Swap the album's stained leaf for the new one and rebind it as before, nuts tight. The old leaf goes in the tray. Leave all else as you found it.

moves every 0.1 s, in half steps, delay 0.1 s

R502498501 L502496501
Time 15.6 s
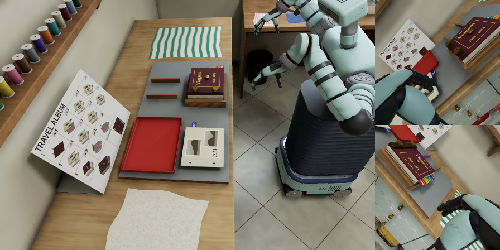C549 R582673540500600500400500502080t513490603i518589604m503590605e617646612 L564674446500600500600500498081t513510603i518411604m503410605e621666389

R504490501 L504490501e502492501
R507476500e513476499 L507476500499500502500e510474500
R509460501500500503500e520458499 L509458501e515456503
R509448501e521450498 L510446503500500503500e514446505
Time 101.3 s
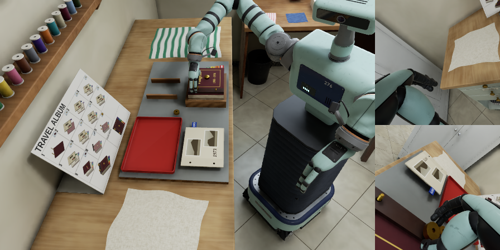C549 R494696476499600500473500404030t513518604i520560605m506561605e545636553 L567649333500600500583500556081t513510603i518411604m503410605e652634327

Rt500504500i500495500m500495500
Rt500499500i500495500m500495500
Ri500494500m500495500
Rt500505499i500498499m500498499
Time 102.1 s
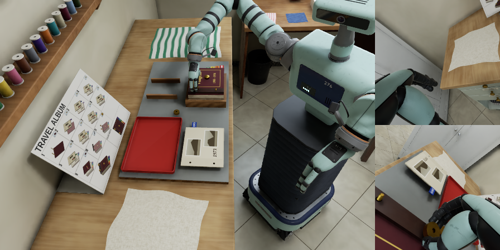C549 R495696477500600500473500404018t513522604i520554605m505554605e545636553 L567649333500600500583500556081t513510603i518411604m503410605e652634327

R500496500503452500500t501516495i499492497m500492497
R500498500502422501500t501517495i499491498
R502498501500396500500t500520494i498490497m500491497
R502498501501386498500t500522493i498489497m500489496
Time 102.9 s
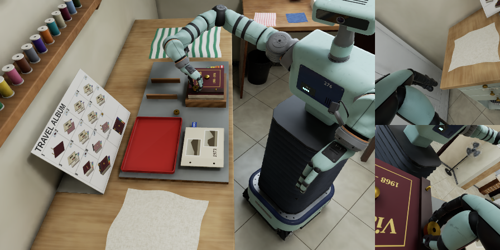C549 R494696477500600500588500453018t514523604i520554605m506554605e522649535 L567649333500600500583500556081t513510603i518411604m503410605e652635327

R501498498503384500500
R501498498503386500500
R502496497502384501500
R503496500502384501500
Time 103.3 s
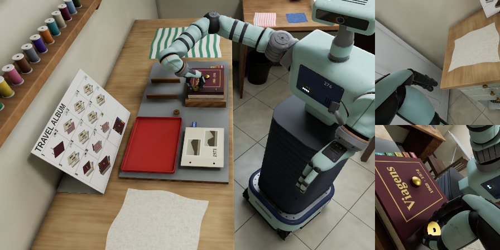C549 R494696477500600500596500528018t514523604i520553605m505554605e517646524 L567649333500600500583500556081t513510603i518411604m503410605e652635327

R503496500502384501500
R503496500502384501500
R503496500502384501500t499522492
R503496500502384501500
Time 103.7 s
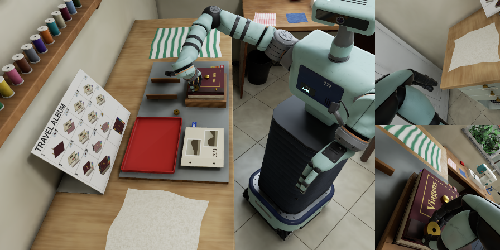C549 R494696477500600500539500592018t514523604i520553605m505554605e517636518 L567649333500600500583500556081t513510603i518411604m503410605e652635327

R503496500500384500500
R503496500500384500500
R502496501500384500500
R503496502500384500500
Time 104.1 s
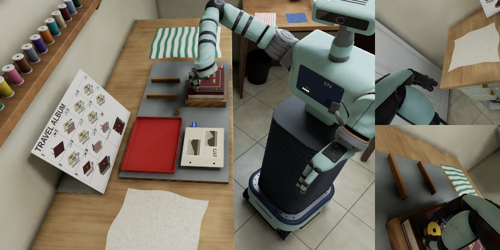C549 R494696476500600500444500583018t513523604i520553605m505554605e524632529 L567649333500600500583500556081t513510603i518411604m503410605e652635327

R503496502500392500500
R503496502500432500500
hold
hold
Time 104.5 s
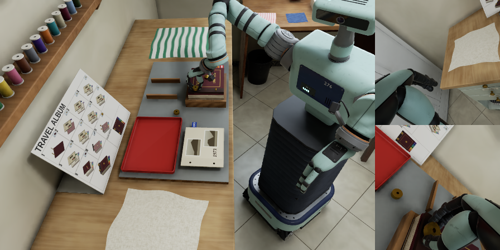C549 R494696476500600501406500535018t513523604i520553605m505554605e530635540 L567649333500600500583500556081t513510603i518411604m503410605e652635327

hold
Rt499517494i499491497m500491496
R503496502499502502500t500506499i499497499m500497499
R502496501499506502500t500499500i500501500m500501500
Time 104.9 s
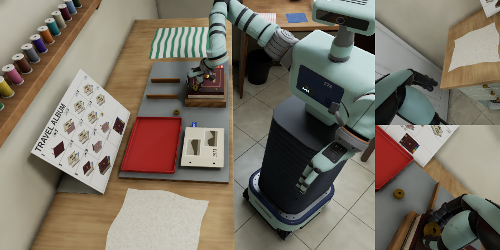C549 R494696476500600501406500534018t513523604i520553605m505554605e531635540 L567649333500600500583500556081t513510603i518411604m503410605e652635327

R502496501500510500500t500499500i500501500m500501500
R503498502500520500500t500499500i500502500m500502500
R503498500500536500500t500498500i500502500m500502500
R503498500500564500500t500495500i500506500m500506500
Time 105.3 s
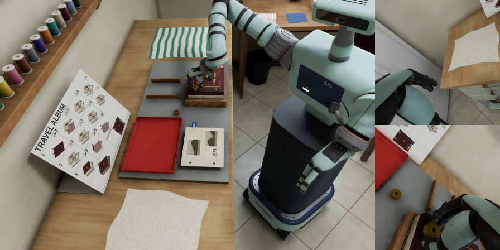C549 R494696477500600501411500546023t513521605i520556605m505557605e528634536 L567649333500600500583500556081t513510603i518411604m503410605e652635327

R500496500500590500500t500494500i499509500m500506500
R500496500500602500500t500496500i499506500
R503498500502606501500
R503498502502606501500
